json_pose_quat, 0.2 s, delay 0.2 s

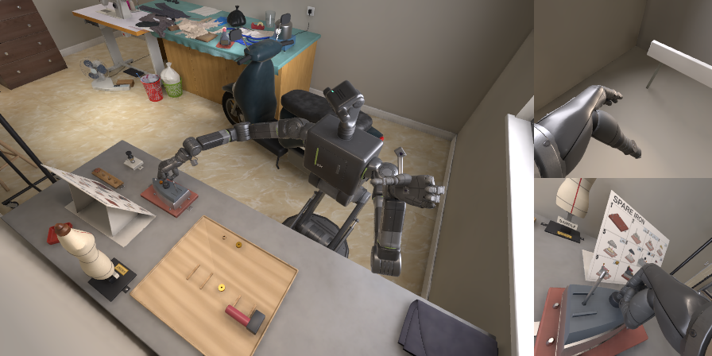R 596 -564 111, 37 -2 -93, 88 -31 36, 0, tips 21 44 80, 17 49 125, 6 44 75, -10 40 66, -22 39 60. L 409 311 663, 84 -32 44, 0 -81 -59, 96, tips 15 12 123, 21 -106 124, 4 -106 125, -13 -107 122, -28 -104 102. Base. Camera 896 348 1088, -51 -44 -74, -68 73 3
{"right": {"position": [0.596, -0.564, 0.111], "rotation": [0.118, 0.796, 0.575, 0.148], "gripper": 0.000, "thumb": [0.021, 0.044, 0.080], "index": [0.017, 0.049, 0.125], "middle": [0.006, 0.044, 0.075], "ring": [-0.010, 0.040, 0.066], "little": [-0.022, 0.039, 0.060]}, "left": {"position": [0.409, 0.311, 0.663], "rotation": [0.146, -0.453, 0.271, -0.837], "gripper": 0.096, "thumb": [0.015, 0.012, 0.123], "index": [0.021, -0.106, 0.124], "middle": [0.004, -0.106, 0.125], "ring": [-0.013, -0.107, 0.122], "little": [-0.028, -0.104, 0.102]}, "base": [0.000, 0.000, 0.000]}

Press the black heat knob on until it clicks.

{"right": {"position": [0.594, -0.563, 0.090], "rotation": [0.109, 0.798, 0.577, 0.140], "index": [0.017, 0.044, 0.123], "middle": [0.006, 0.043, 0.074]}, "left": {"position": [0.409, 0.311, 0.664], "rotation": [0.146, -0.454, 0.271, -0.836]}}
